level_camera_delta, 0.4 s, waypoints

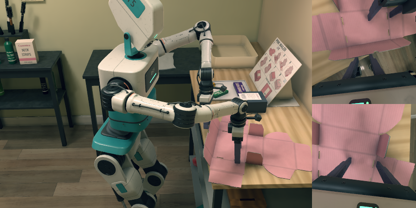R 359 1016 1208, 9 100 -2, -26 0 -97, 99. L 232 962 1370, 4 98 -20, -31 -18 -93, 43. Base. Camera 1031, -1 52 85, 100 3 0

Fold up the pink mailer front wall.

R492519499499499503501 L569505482499501501501
